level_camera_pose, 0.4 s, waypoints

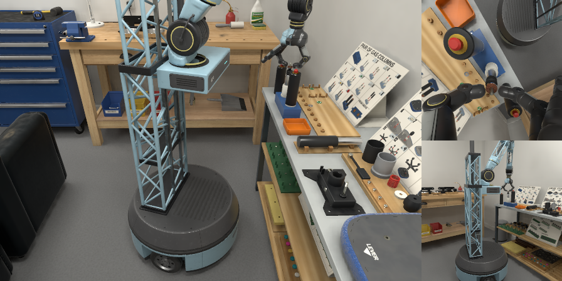R 377 489 1383, 0 100 0, -83 0 55, 24, tips 0 -24 157, 30 125 157, 0 23 160, -30 125 157. Base. Camera 1450, 0 55 84, 100 -1 0
R594622596500600500417500555024t500500500i500500500m500500500r500500500 B500500500

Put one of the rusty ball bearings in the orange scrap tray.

R594622596500600500418500557016t500506500m500496500
